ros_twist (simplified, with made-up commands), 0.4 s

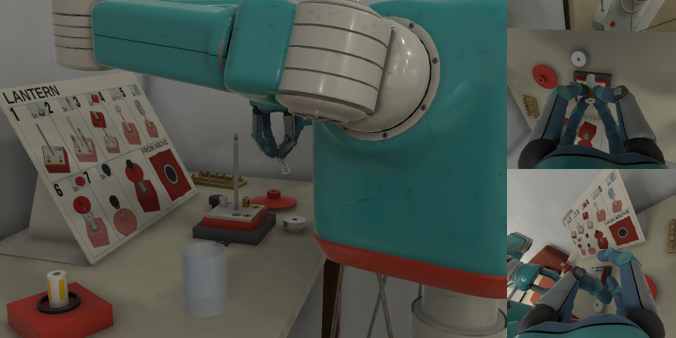R 427 -217 221, 57 80 -17, -10 -14 -99, 6, tips 0 23 85, 20 0 123, 0 43 123, -20 0 123. L 321 -14 161, 7 -18 -98, -92 37 -13, 10, tips 0 11 123, 13 0 123, 0 -13 122, -11 0 122. Base. Camera -231 739 357, 61 -76 -24, -78 -63 0

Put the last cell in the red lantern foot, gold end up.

right_twist: {linear: {x: 0.000, y: 0.000, z: 0.000}, angular: {x: 0.00, y: 0.00, z: 0.00}}
right_gripper: {position: 0.006}
right_thumb: {thumb_x: 0.000, thumb_y: 0.000, thumb_z: 0.000}
right_index: {index_x: 0.000, index_y: 0.000, index_z: 0.000}
right_middle: {middle_x: 0.000, middle_y: 0.000, middle_z: 0.000}
right_ring: {ring_x: 0.000, ring_y: 0.000, ring_z: 0.000}
left_twist: {linear: {x: 0.055, y: 0.072, z: -0.047}, angular: {x: 0.18, y: -0.47, z: -1.18}}
left_gripper: {position: 0.000}
left_thumb: {thumb_x: 0.000, thumb_y: 0.000, thumb_z: 0.000}
left_index: {index_x: 0.000, index_y: -0.002, index_z: 0.000}
left_middle: {middle_x: 0.000, middle_y: 0.000, middle_z: 0.000}
left_ring: {ring_x: 0.000, ring_y: -0.002, ring_z: 0.000}
cmd_vel: {linear: {x: 0.000, y: 0.000}, angular: {z: 0.000}}
